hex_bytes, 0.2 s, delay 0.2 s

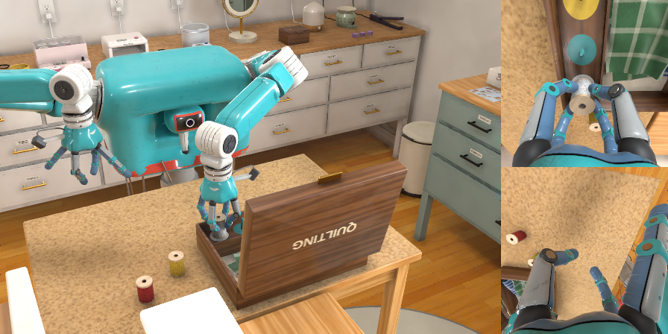R -363 595 997, 1 100 -1, 21 1 98, 29, tips 0 -21 123, 96 0 108, 0 21 123, -96 0 109. L -71 709 973, 0 100 0, 94 0 -34, 27, tips 0 17 123, 21 0 123, 0 -24 123, -20 0 123. Base. Camera 794, 0 50 87, 100 0 0

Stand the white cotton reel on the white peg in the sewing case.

800800800800800800C4D80080080080080080080080080080080080080A8007FD800800800E678008008008017F37FF8008008008007F3800800800800
